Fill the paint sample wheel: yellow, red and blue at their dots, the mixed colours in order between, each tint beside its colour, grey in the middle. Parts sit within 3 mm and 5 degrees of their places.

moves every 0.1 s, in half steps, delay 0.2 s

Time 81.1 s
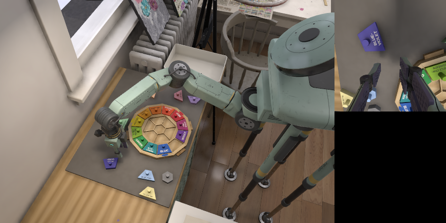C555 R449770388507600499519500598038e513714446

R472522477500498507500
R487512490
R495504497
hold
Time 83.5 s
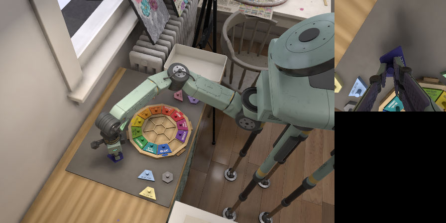C555 R452766385499600500461499592012e514712448

R566500525499400497500
R566500525501400498500
R569502525501400498500
R569502525499400497500
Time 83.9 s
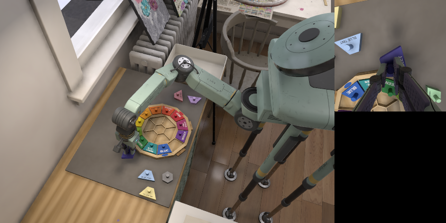C555 R466766390499600500409499542012e520713461

R566500525499400497500
R566500525501400498500
R566500525501402498500
R567500524501400498500e530510539
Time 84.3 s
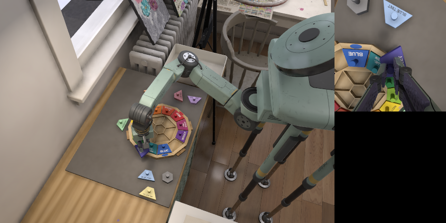C555 R481766396499600500405499468012e526716472

R565500524499402497500e535502539
R569500525498398499500e535514539
R566500525497400498500e538512541
R565502524495404497500e540508538
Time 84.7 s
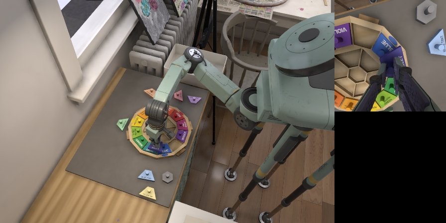C555 R497766402499600499461499408012e535720483

R559502521495412497500e534522534
R552506519495424497500e531520530
R537518512493444496500e530508524
R522530506494466494500e521510519
